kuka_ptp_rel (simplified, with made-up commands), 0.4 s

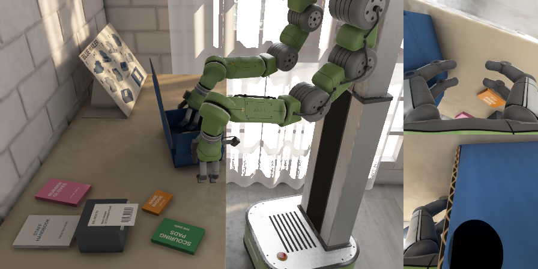R joints -16 -27 48 79 148 82 83, 523 -103 14, 53 1 -85, -1 100 1, 19, tips 18 -18 130, 18 17 130, -18 17 130, -18 -18 130. L joints 13 -8 51 64 62 -129 -53, 516 231 50, 12 -24 -96, 3 97 -24, 46, tips 18 31 130, 18 -31 130, -18 -31 131, -18 31 130. Torso joints 758. Base. Camera 698 1084 754, -17 -82 -55, -98 22 -2

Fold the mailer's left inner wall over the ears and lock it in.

R: GRIP(19.4)
R: SET_thumb({thumb_x 0.0, thumb_y 0.2, thumb_z 1.0})
L: PTP_REL {A1 -0.05, A2 0.10, A3 -0.09, A4 -0.05, A5 -0.08, A6 0.11, A7 -0.04}
L: GRIP(46.0)
